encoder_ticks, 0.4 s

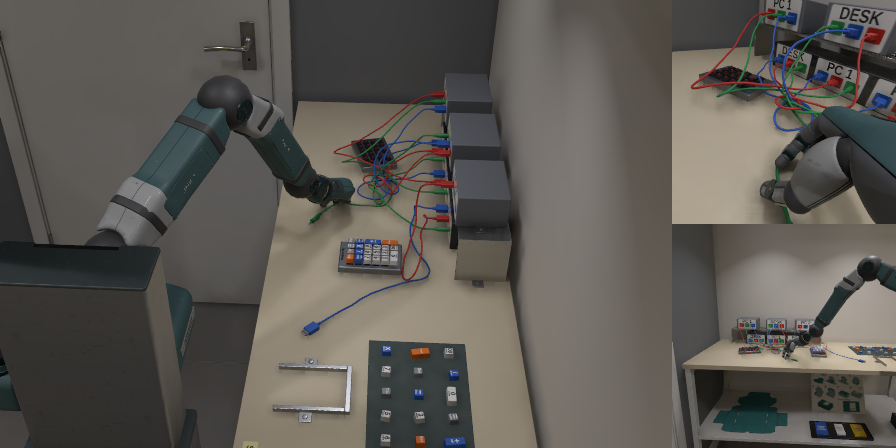R joints 31 54 95 -17 46, 656 -322 14, 49 21 -85, 40 -91 1, 10, tips 17 29 124, 16 63 125, 7 44 71. Torso joints 665. Base. Camera -987 -426 1184, 80 5 -60, 6 -100 0
2405,2667,3124,1856,2567,10,17,29,124,16,63,125,7,44,71,665,0,0,2048

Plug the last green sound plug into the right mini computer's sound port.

2406,2644,3138,1868,2566,22,15,22,125,14,75,126,6,44,74,665,0,0,2048
